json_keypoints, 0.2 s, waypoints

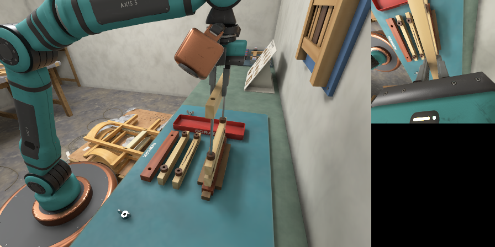R 799 148 1080, 0 0 -100, 100 4 0, 19. Camera 889 -302 1270, -33 78 -54, 93 36 -4
{"arm": {"points": [798.9, 148.5, 1200.2, 779.2, 147.5, 1080.2, 818.3, 149.1, 1080.1]}}

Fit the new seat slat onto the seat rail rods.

{"arm": {"points": [798.4, 149.0, 1193.9, 788.2, 148.5, 1073.9, 808.3, 149.3, 1073.9]}}
